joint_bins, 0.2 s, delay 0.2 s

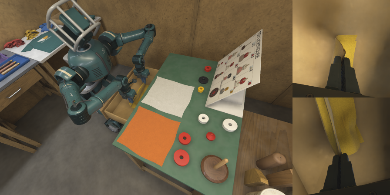R joints 100 31 -103 122 -92 79 1, 363 -79 735, 8 0 -100, 100 -1 8, 2. L joints 96 41 -100 126 85 -82 -5, 361 124 734, 9 0 -100, 100 -1 9, 3. Torso joints 184. Base. Camera 805 -482 1506, -37 49 -79, 88 46 -13

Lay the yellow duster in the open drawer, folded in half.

124 127 125 131 126 126 132 7 123 129 125 132 124 130 131 8 128 128 128 128
